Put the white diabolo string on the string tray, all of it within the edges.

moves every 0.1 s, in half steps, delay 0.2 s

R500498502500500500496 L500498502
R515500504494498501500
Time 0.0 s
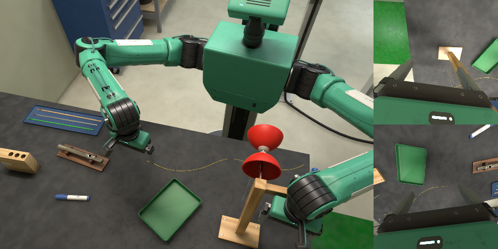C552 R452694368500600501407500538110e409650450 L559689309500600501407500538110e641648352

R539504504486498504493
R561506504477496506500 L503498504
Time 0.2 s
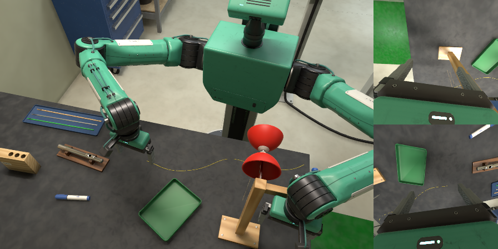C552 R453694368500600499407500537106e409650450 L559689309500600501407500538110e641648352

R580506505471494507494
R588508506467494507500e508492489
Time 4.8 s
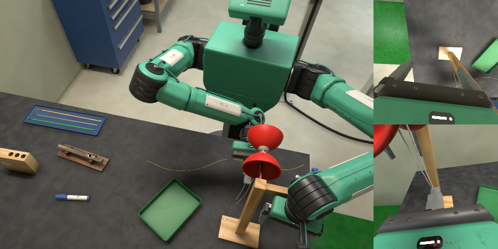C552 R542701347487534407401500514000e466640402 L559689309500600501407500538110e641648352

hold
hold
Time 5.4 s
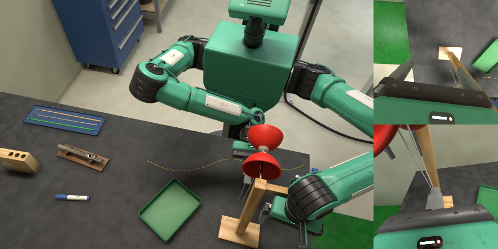C552 R542701347487534407401500514000e466640402 L559689309500600501407500538110e641648352

hold
hold
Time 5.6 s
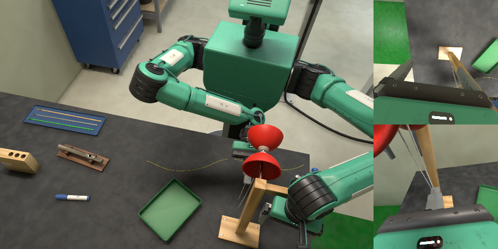C552 R542701347487534407401500514000e466640402 L559689309500600501407500538110e641648352

hold
hold
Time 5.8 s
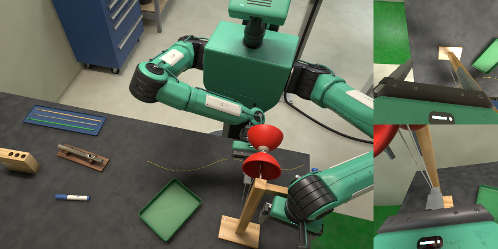C552 R542701347487534407401500514000e466640402 L559689309500600501407500538110e641648352

hold
hold
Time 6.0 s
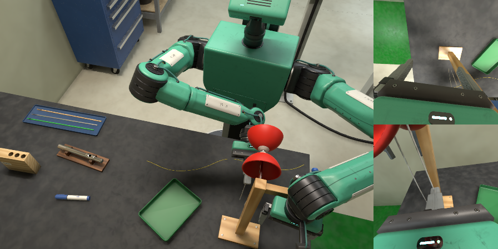C552 R542701347487534407401500514000e466640402 L559689309500600501407500538110e641648352

hold
hold
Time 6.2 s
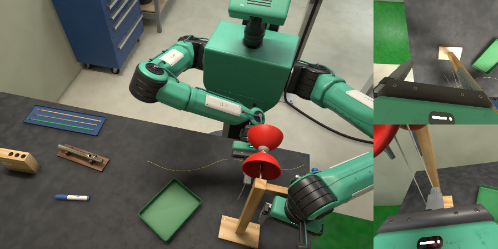C552 R542701347487534407401500514000e466640402 L559689309500600501407500538110e641648352

hold
hold
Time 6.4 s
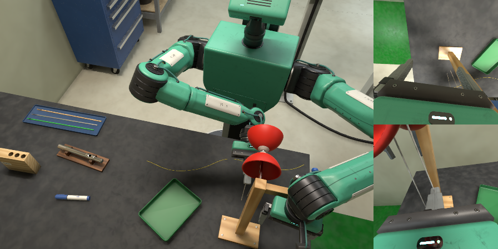C552 R542701347487534407401500514000e466640402 L559689309500600501407500538110e641648352

hold
hold
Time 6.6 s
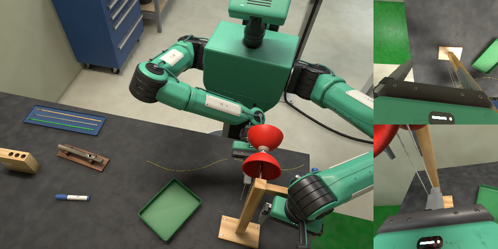C552 R542701347487534407401500514000e466640402 L559689309500600501407500538110e641648352

hold
hold
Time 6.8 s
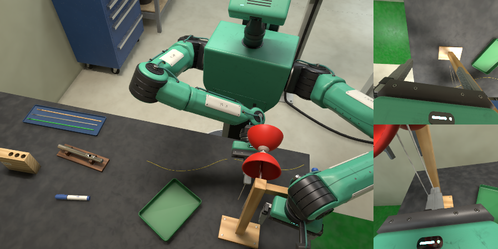C552 R542701347487534407401500514000e466640402 L559689309500600501407500538110e641648352

hold
hold
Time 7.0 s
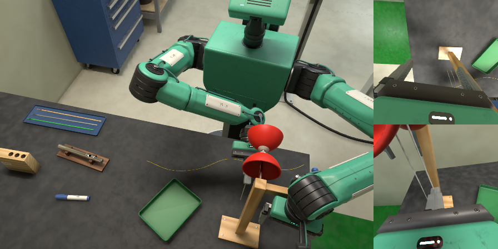C552 R542701347487534407401500514000e466640402 L559689309500600501407500538110e641648352

hold
hold
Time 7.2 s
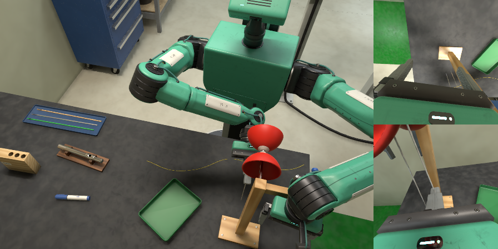C552 R542701347487534407401500514000e466640402 L559689309500600501407500538110e641648352

hold
hold
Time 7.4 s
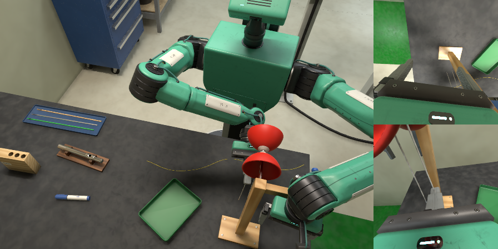C552 R542701347487534407401500514000e466640402 L559689309500600501407500538110e641648352

hold
hold
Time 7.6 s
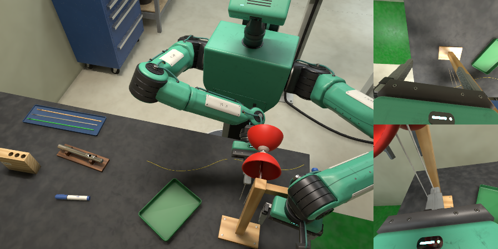C552 R542701347487534407401500514000e466640402 L559689309500600501407500538110e641648352

hold
hold
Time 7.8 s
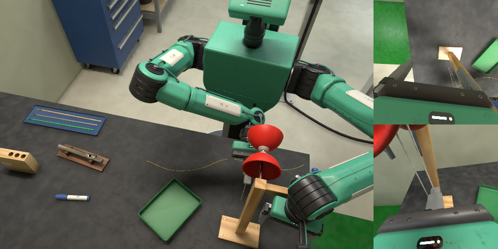C552 R542701347487534407401500514000e466640402 L559689309500600501407500538110e641648352

hold
hold
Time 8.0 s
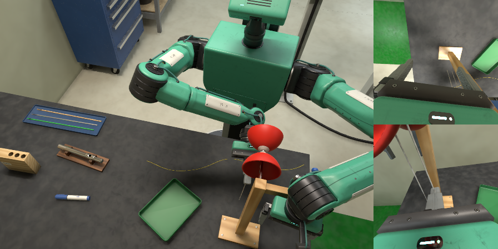C552 R542701347487534407401500514000e466640402 L559689309500600501407500538110e641648352

hold
hold
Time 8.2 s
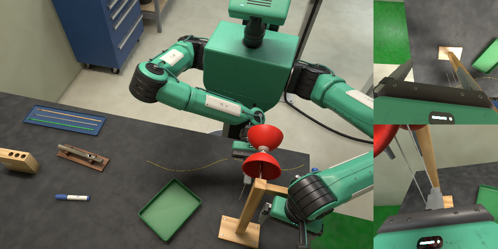C552 R542701347487534407401500514000e466640402 L559689309500600501407500538110e641648352

hold
hold
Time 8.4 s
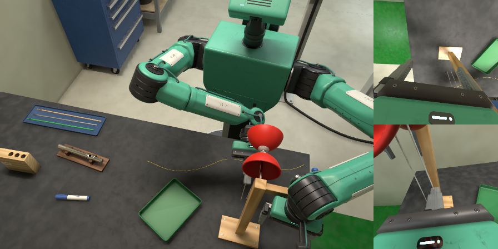C552 R542701347487534407401500514000e466640402 L559689309500600501407500538110e641648352

hold
hold
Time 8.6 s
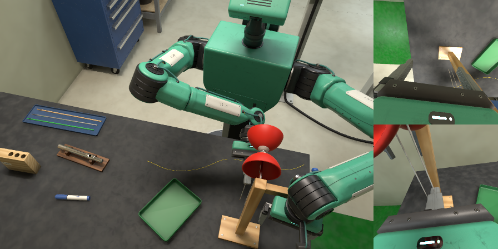C552 R542701347487534407401500514000e466640402 L559689309500600501407500538110e641648352

R483494509
R464486514
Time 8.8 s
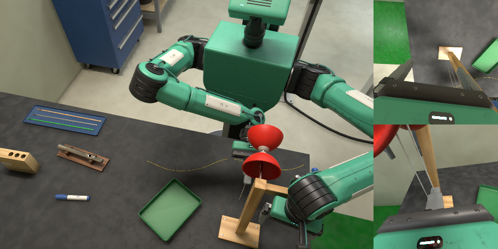C552 R542701347487534407401500514000e466640402 L559689309500600501407500538110e641648352

R444476519e444484529
R431466521e430476544
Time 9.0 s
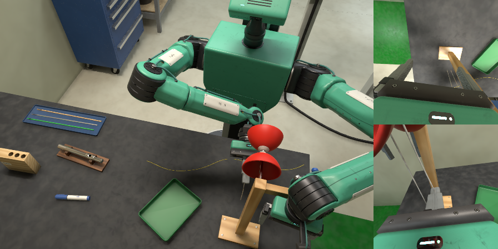C552 R538700348487535407401500514000e462639404 L559690309500600501407500538110e641648352

R420454521e416472558
R416442518e410470571
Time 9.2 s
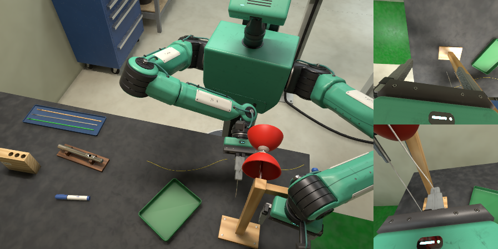C552 R531696350487534407401500514000e455636409 L559689309500600501407500538110e641648352

R417434513504500499500e412468581
R420430509508500499500e419470588
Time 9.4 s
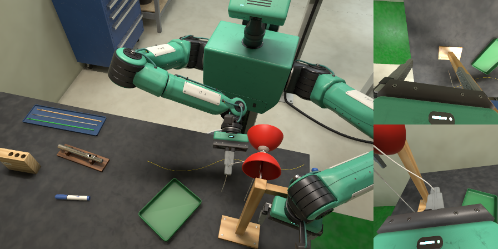C552 R521690352487534407401500514000e445633417 L559689309500600501407500538110e641648352

R426426506508500499500e426474591
R432422503508500499500e439480587
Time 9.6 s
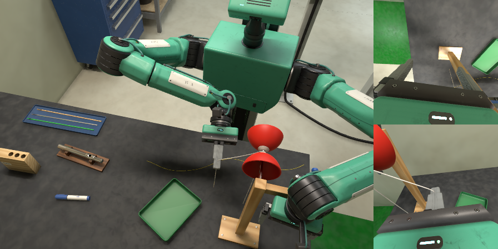C552 R512683353487537408401500514000e436629427 L559689309500600501407500538110e641648352

R435418500508502499500e450482581
R439414498508502499500e459486573
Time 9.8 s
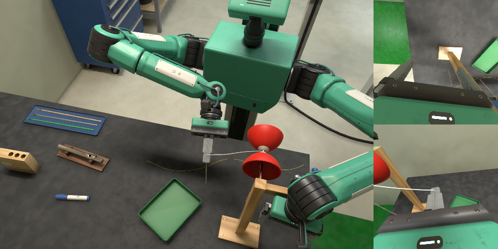C552 R505674353487540409401500514000e429626437 L559689309500600501407500538110e641648352

R441412495508500499500e466488568
R444410495506500499500e475488559
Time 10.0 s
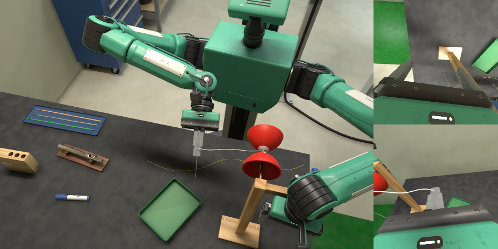C552 R498665353487543411401500514000e425624446 L559689309500600501407500538110e641648352

R446410494506500499500e483490547
R450408494508500499500e490490538
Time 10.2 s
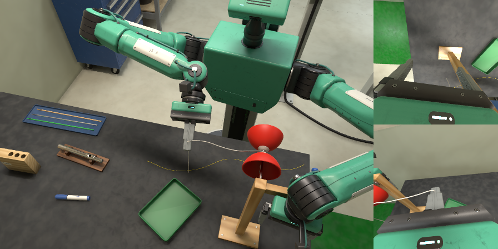C552 R491655352487546412401500514000e422623453 L559689309500600501407500538110e641648352

R452408494508500499500e497490529
R454408493506500499500e501488520
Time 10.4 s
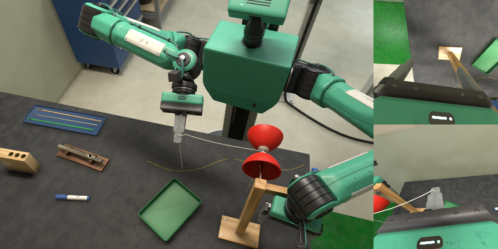C552 R485645351488549413401500514000e420622458 L559689309500600501407500538110e641648352

R455404495506502501500e506486513
R457404497508502501500e511484504
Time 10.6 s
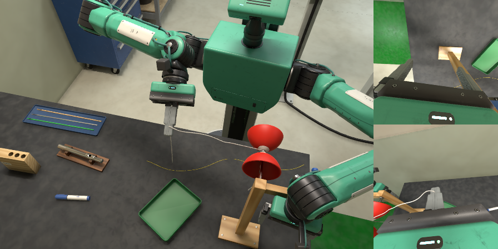C552 R480635350488551415401501514000e420620461 L559689309500600501407500538110e641648352

R461404496508500499500e514484500
R461404494506500499500e519480495
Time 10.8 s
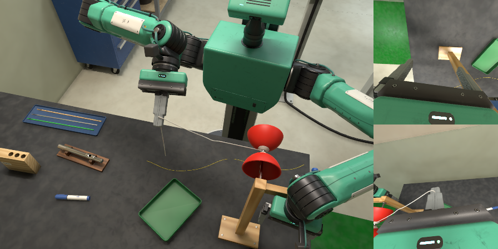C552 R475624349488554417401500514000e421618462 L559689309500600501407500538110e641648352

R463402496506500499500e525478490
R465400500506500499500e530474483
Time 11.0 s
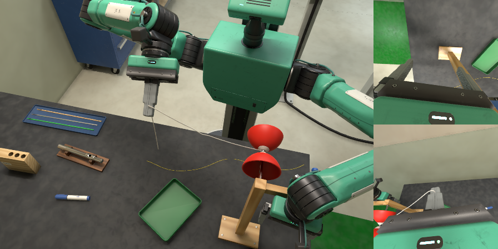C552 R470614349489557418401500514000e423616462 L559689309500600501407500538110e641648352

R466400501506502499500e535472480
R468402503506502501500e541470477
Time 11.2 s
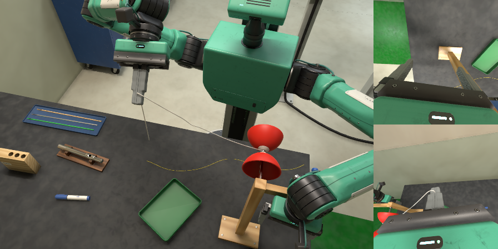C552 R467605348489558420401500514000e425615462 L559689309500600501407500538110e641648352

R472414504506500501500e541472477
R477428506506500499500e539474479
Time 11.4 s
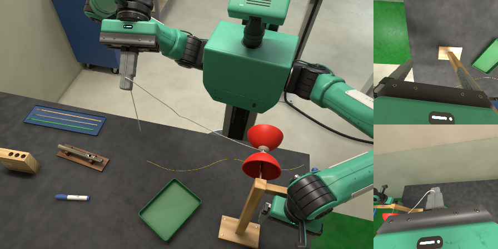C552 R463592348489561422401500514000e431610459 L559689309500600501407500538110e641648352

R483444505
R489460506
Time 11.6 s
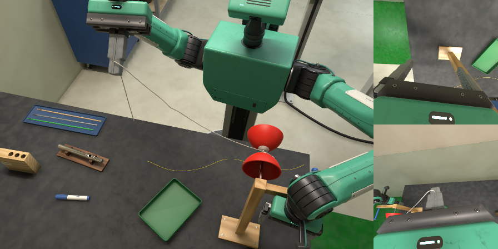C552 R460584349490564424401500514000e435607457 L559689309500600501407500538110e641648352

R495480505500502500500
hold
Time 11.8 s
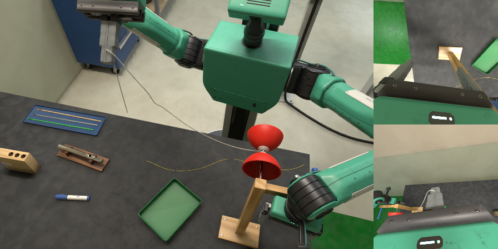C552 R459579349490564424401500514000e438605456 L559689309500600501407500538110e641648352

R498498502
hold
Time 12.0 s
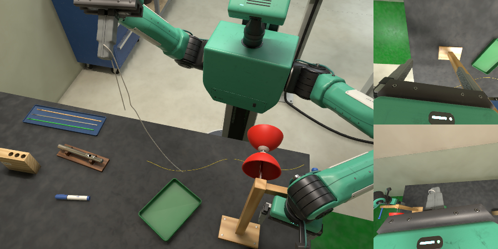C552 R459578349489564424401501515000e438605456 L559689309500600501407500538110e641648352

hold
hold
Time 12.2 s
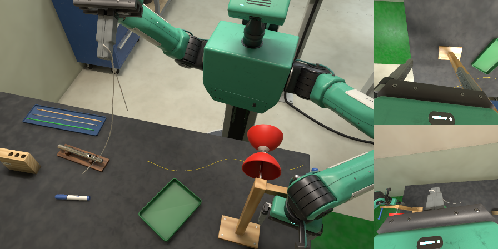C552 R458578349489564424401500515000e438605456 L559689309500600501407500538110e641648352

hold
hold
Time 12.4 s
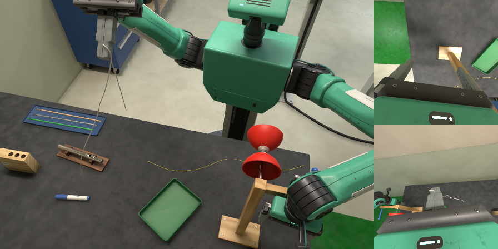C552 R458578349489564424401500515000e438605456 L559689309500600501407500538110e641648352

R501498504500498500500
hold
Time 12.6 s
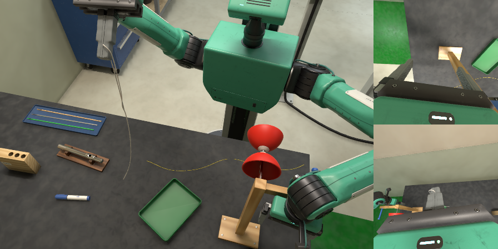C552 R458578349489564424401500515000e438605456 L559689309500600501407500538110e641648352

hold
hold
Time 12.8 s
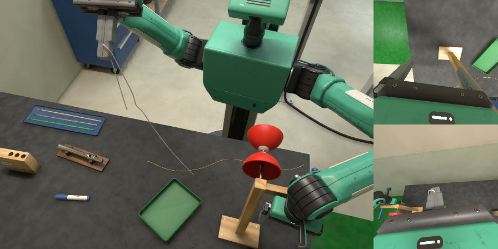C552 R458578349490564424401500514000e438605456 L559689309500600501407500538110e641648352

hold
hold
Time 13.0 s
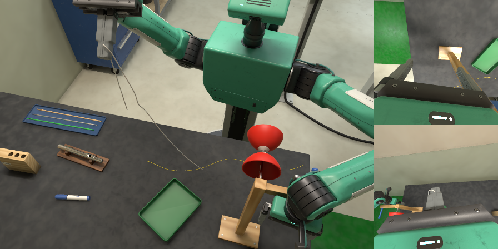C552 R458578349490564424401500514000e438605456 L559689309500600501407500538110e641648352

hold
hold
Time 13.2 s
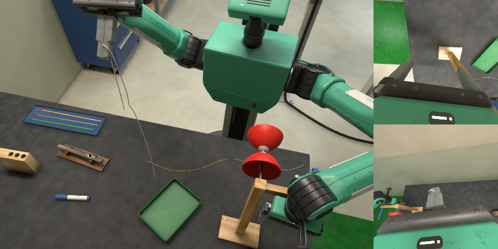C552 R458578349490564424401500514000e438605455 L559689309500600501407500538110e641648352

hold
hold
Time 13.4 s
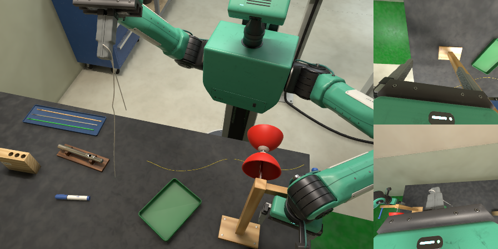C552 R458578349490564424401500514000e438605455 L559689309500600501407500538110e641648352

hold
hold
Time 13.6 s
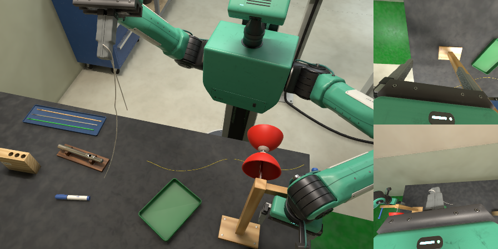C552 R458578349490564424401500514000e438605455 L559689309500600501407500538110e641648352

hold
hold
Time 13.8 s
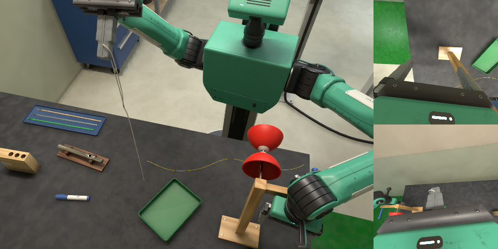C552 R458578349490564424401500514000e438605455 L559689309500600501407500538110e641648352

hold
hold
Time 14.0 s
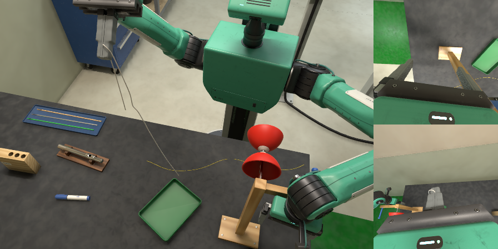C552 R458578349490564424401500514000e438605455 L559689309500600501407500538110e641648352

hold
hold
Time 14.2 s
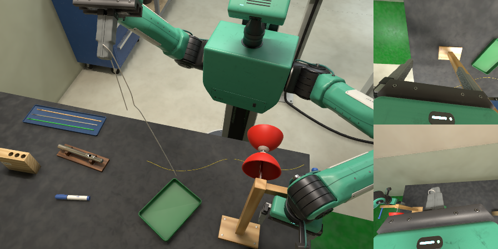C552 R458578349490564424401500514000e438605455 L559689309500600501407500538110e641648352

hold
hold
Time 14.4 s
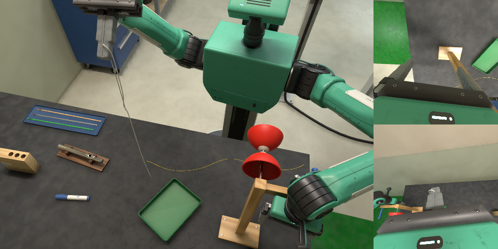C552 R458578349490564424401500514000e438605455 L559689309500600501407500538110e641648352

hold
hold
